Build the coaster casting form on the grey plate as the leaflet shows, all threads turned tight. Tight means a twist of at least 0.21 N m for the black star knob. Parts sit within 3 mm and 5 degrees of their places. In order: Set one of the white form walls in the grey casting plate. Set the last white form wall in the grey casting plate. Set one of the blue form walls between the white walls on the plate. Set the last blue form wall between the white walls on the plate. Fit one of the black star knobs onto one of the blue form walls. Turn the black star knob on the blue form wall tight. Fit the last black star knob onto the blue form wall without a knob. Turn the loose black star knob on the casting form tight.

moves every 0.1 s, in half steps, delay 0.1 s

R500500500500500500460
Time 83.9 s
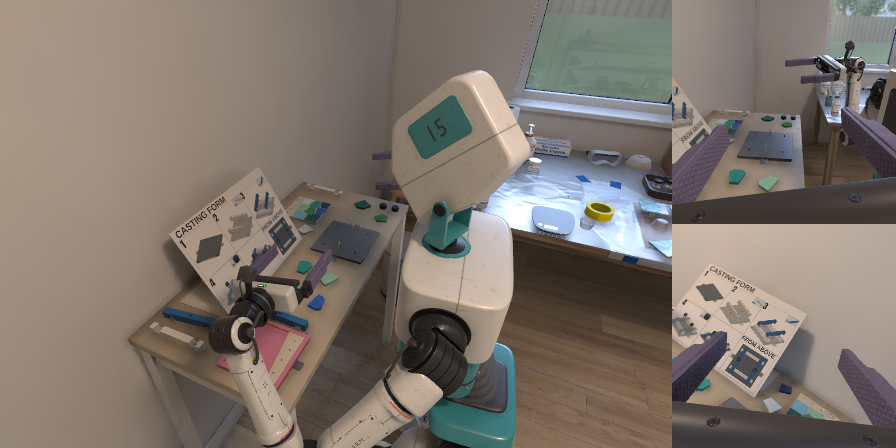C535 R533635521400507499497474597128e604705512 L486633417535507593592481466128e493691327

R494508513502502499460
R484518533504506495460
R472532556505510489500
R465542575509512486500
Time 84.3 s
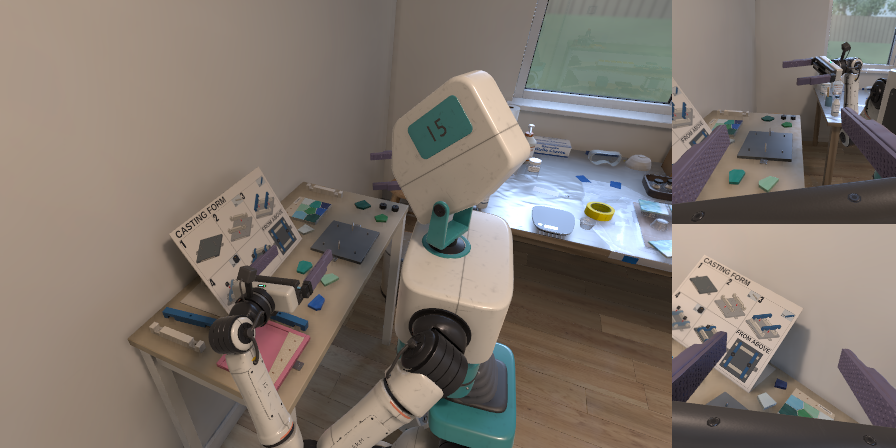C535 R530639528401511503500472596107e605705512 L486633417535507593592481466128e493691327

R462548584507514483460
R461548586506516481462
R461550586504518480500
R460550588502518480500
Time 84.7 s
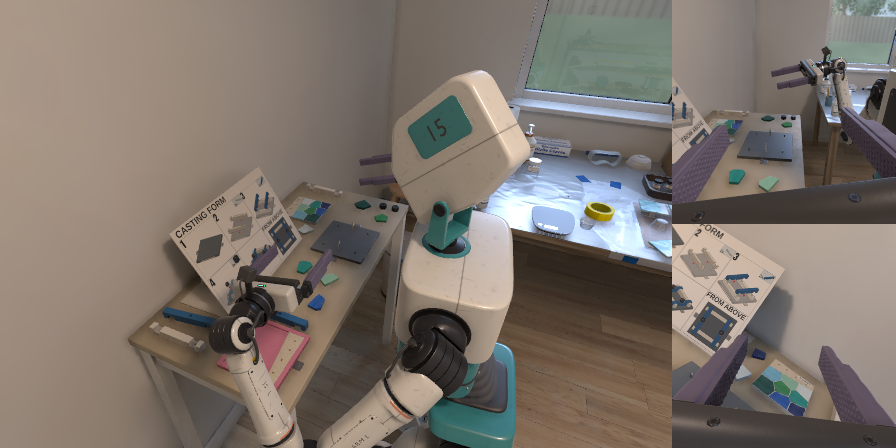C535 R521649546404524514505467594060e607702515 L486633417535507593592481466128e493691327

R460550588498518479500
R460550588494518477500
R461550586492518479500
R463550587492520479500
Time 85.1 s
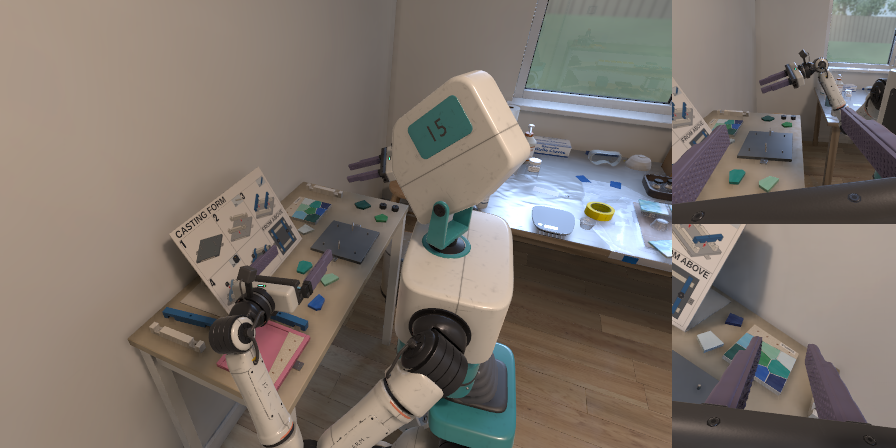C535 R512661565411540524511469594050e608694523 L486633417535507593592481466128e493691327

R463550587487520479500
R462548584485520481500
R462548584482522482500
R462548584479522485500e468438543
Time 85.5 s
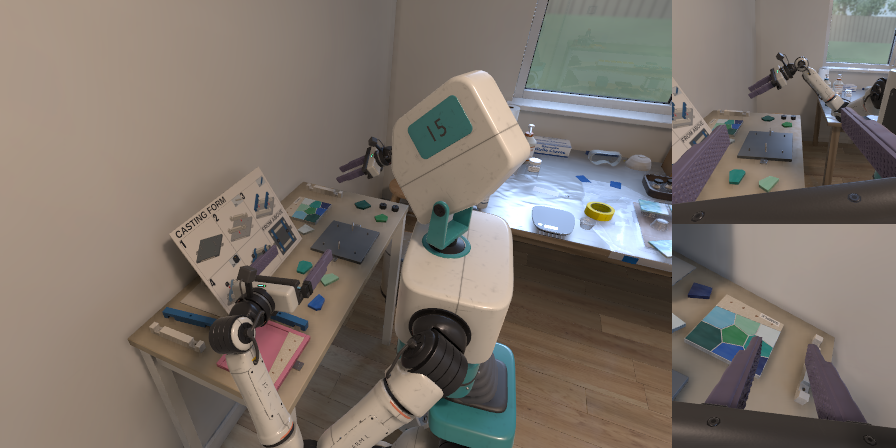C535 R503672584423556530521477595050e605681532 L486633417535507593592481466128e493691327

R464546583479522487500e460444536
R465544579478522489500e451448531
R468546576477522493500e437462522
R467552574476520495500e419480511
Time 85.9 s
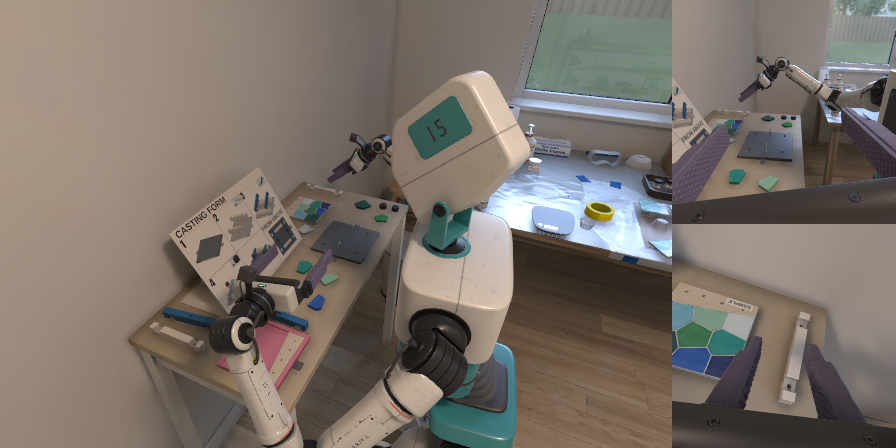C535 R495683601433568531534491594050e593670539 L486633417535507593592481466128e493691327

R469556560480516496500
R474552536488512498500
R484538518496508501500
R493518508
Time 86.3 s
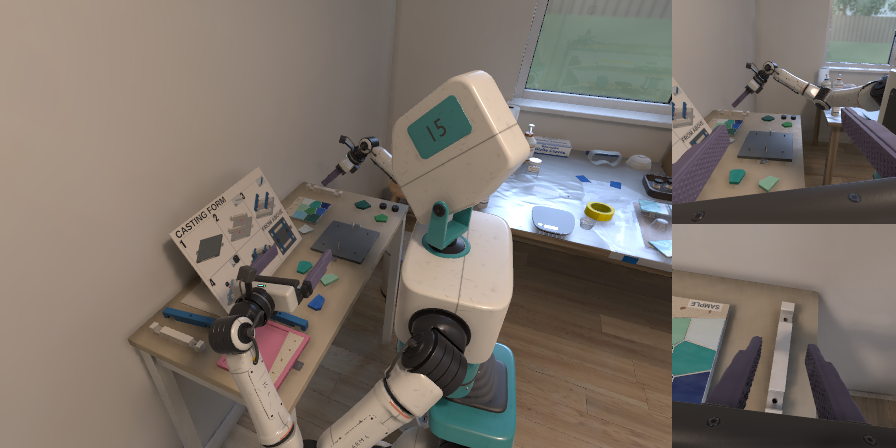C535 R490694610438573529542500591050e581670539 L486633417535507593592481466128e493691327

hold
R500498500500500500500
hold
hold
